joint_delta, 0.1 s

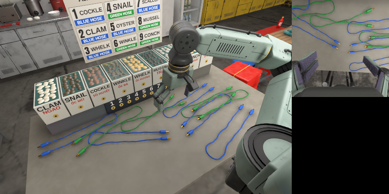R joints 70 104 -58 129 119 -101 65, 551 0 202, 6 3 -100, 3 -100 -2, 120. Torso joints 615. Base. Camera 213 266 608, 68 -31 -67, -47 -88 -6

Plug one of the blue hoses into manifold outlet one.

R492500495496524474528500 B500500500
